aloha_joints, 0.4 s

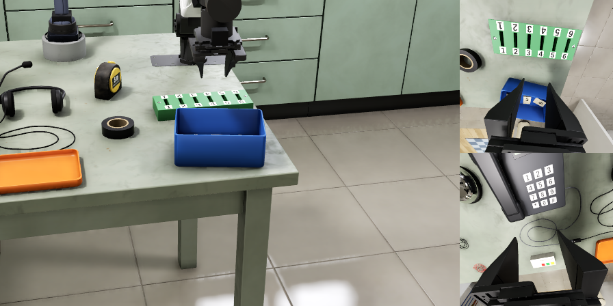R joints 1 28 71 84 91 1, 399 -294 118, -5 -3 -100, 0 100 -3, 75. L joints 2 24 77 78 91 0, 398 294 111, 1 2 -100, 3 100 2, 44. Camera 1652 83 638, -86 17 -48, 18 98 4
[0.028, 0.425, 1.347, 1.363, 1.591, -0.006, 0.59, 0.026, 0.492, 1.231, 1.474, 1.596, 0.026, 1.00]

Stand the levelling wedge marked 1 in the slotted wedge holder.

[0.010, 0.574, 1.144, 1.364, 1.578, 0.150, 0.59, 0.026, 0.492, 1.231, 1.474, 1.596, 0.026, 1.00]
